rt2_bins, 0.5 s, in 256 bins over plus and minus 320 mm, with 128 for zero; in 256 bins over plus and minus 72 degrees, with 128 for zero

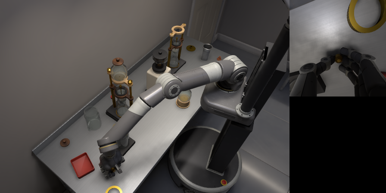R 490 596 805, 0 0 -100, 56 83 0, 20, tips 0 -20 174, 30 16 176, 0 23 179, -30 15 176. Base. Camera 123 1011 2064, 26 -59 -77, -91 -41 1

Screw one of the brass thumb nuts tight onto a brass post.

0 127 121 170 128 128 128 247 128 128 128 128 128 128 128 127 128 128 128 128 128 128 128
